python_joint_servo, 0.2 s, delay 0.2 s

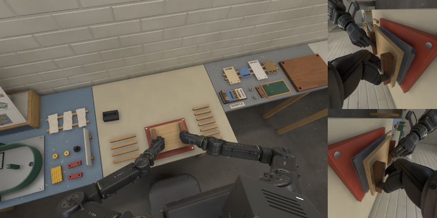R joints 17 50 -63 125 -2 -32 -20, 415 -78 894, 80 0 -61, 0 100 0, 5, tips 13 28 104, 13 53 105, 6 38 53, -8 36 47, -18 35 43. L joints 34 54 -83 125 -14 -33 1, 415 82 895, 79 0 -61, 0 100 0, 14, tips 13 -25 104, 17 -51 105, 5 -51 105, -9 -35 47, -18 -35 42. Torso joints 803. Base. Camera 192 146 1830, 38 -15 -91, -26 -96 5
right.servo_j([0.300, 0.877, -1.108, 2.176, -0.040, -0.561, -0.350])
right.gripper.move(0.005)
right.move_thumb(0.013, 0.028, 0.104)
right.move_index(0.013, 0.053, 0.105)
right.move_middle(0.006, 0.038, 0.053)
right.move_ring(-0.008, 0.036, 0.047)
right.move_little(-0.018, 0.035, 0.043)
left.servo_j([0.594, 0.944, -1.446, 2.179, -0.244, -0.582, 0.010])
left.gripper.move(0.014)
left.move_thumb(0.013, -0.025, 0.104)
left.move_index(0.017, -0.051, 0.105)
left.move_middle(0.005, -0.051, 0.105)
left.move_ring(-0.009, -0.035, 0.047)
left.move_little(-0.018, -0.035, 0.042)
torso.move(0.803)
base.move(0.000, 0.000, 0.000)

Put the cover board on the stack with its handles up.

right.servo_j([0.285, 0.867, -1.106, 2.154, -0.058, -0.544, -0.347])
right.gripper.move(0.000)
right.move_thumb(0.019, 0.066, 0.081)
right.move_index(0.022, 0.015, 0.080)
right.move_ring(-0.009, 0.035, 0.048)
left.servo_j([0.575, 0.936, -1.441, 2.157, -0.266, -0.568, 0.019])
left.gripper.move(0.000)
left.move_thumb(0.016, -0.065, 0.081)
left.move_index(0.017, -0.031, 0.096)
left.move_middle(0.004, -0.032, 0.094)
left.move_ring(-0.009, -0.036, 0.047)
